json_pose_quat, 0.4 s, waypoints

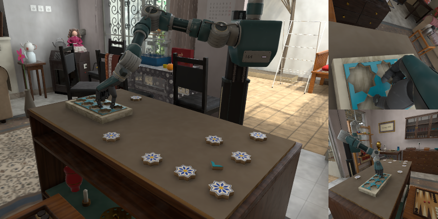R 267 -688 870, 0 -1 -100, 1 -100 1, 16, tips 15 25 125, 15 66 125, 6 45 63, -10 42 56, -22 42 51. Base. Camera 1310 -495 1229, -94 5 -33, 5 100 3
{"arm": {"position": [0.267, -0.688, 0.870], "rotation": [0.003, 1.000, 0.007, 0.000], "gripper": 0.016, "thumb": [0.015, 0.025, 0.125], "index": [0.015, 0.066, 0.125], "middle": [0.006, 0.045, 0.063], "ring": [-0.010, 0.042, 0.056], "little": [-0.022, 0.042, 0.051]}, "base": [0.000, 0.000, 0.000]}

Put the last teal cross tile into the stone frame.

{"arm": {"position": [0.266, -0.688, 0.869], "gripper": 0.019, "thumb": [0.015, 0.022, 0.125], "index": [0.014, 0.069, 0.125], "middle": [0.006, 0.045, 0.062], "ring": [-0.010, 0.041, 0.056], "little": [-0.021, 0.041, 0.051]}}
